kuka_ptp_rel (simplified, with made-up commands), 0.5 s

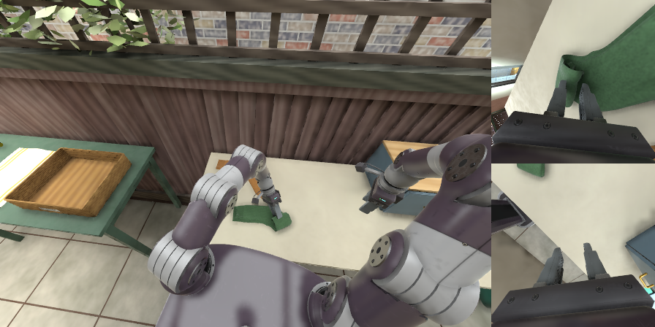R joints 20 24 -5 119 0 42 90, 400 -314 1102, 0 0 -100, 94 -35 0, 38. L joints -15 68 21 67 45 55 -64, 401 -34 842, -43 -49 -76, 50 57 -65, 26. Torso joints 797. Base. Camera 18 19 1668, 61 17 -77, 27 -96 0

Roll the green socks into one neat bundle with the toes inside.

R: PTP_REL {A1 -0.01, A2 0.01, A3 0.12, A4 -0.20, A5 0.00, A6 0.09, A7 0.01}
L: PTP_REL {A1 -7.45, A2 -11.78, A3 -1.97, A4 13.12, A5 -13.51, A6 -14.61, A7 15.79}
L: GRIP(48.6)
